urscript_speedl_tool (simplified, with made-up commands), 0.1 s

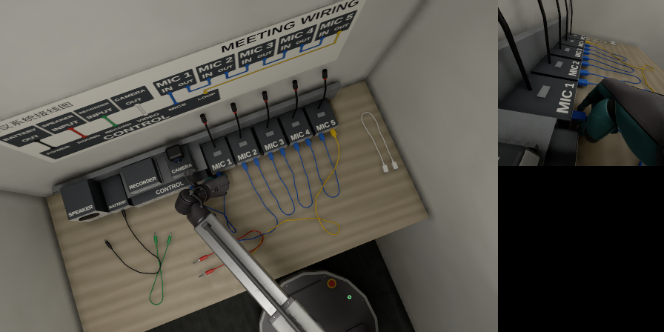R -124 1367 215, -11 89 44, 99 5 14, 0, tips 7 34 120, 15 66 123, 7 32 72, -7 28 68, -18 28 62. Base. Camera 1404, 0 98 18, 100 0 0

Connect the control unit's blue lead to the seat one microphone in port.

speedl(in_tool([0.004, -0.006, -0.078, 0.00, 0.00, 0.00]), a=5)
rq_move(204)
set_thumb([0.032, -0.023, 0.005])
set_index([0.000, 0.000, 0.000])
set_middle([0.000, -0.008, 0.017])
set_ring([0.000, 0.000, 0.000])
set_little([-0.001, 0.005, 0.010])
set_base([0.000, 0.000, 0.00])
